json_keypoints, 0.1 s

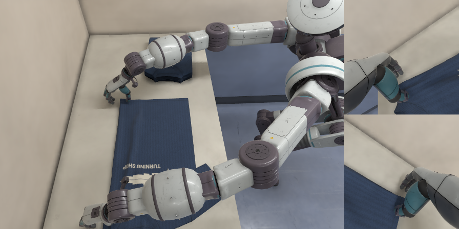R 972 287 36, -5 -2 -100, 95 31 -5, 60, tips 21 18 153, 30 98 155, 6 98 154. L 793 867 34, -6 -2 -100, -95 -31 6, 60, tips 21 -18 154, 30 -98 155, 6 -98 155. Base. Camera 475 1052 1049, 16 -59 -79, -96 -27 0
{"right": {"points": [977.9, 289.9, 155.6, 934.2, 274.9, 37.9, 1009.5, 300.0, 33.6], "thumb": [21.3, 18.0, 153.3], "index": [30.0, 98.0, 154.7], "middle": [5.5, 97.8, 154.4]}, "left": {"points": [800.5, 869.0, 154.1, 755.5, 854.3, 36.8, 831.3, 879.0, 31.9], "thumb": [21.5, -17.7, 153.6], "index": [29.5, -97.7, 154.8], "middle": [6.0, -98.2, 154.6]}, "base": [0.0, 0.0, 0.000]}

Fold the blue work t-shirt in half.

{"right": {"points": [979.1, 290.2, 160.7, 937.4, 275.8, 42.2, 1012.7, 300.9, 39.3], "thumb": [21.6, 17.5, 153.4], "index": [29.8, 98.8, 154.5], "middle": [5.4, 97.9, 154.1]}, "left": {"points": [800.4, 870.0, 159.2, 757.5, 855.9, 41.1, 833.3, 880.6, 37.5], "thumb": [21.5, -17.2, 153.7], "index": [29.5, -97.6, 154.8], "middle": [6.0, -98.7, 154.8]}}
